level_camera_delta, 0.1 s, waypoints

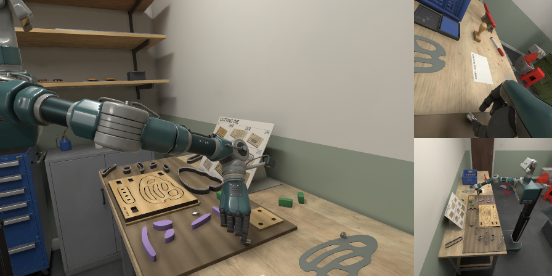R 73 378 597, 0 100 0, -6 0 -100, 11, tips 15 29 124, 15 65 125, 6 44 74, -10 40 66, -21 39 60. Base. Camera 416, -1 19 98, 100 5 0

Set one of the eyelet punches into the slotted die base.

R500504500500500500499i499500500m500500500r500499500l500500500 B500500500
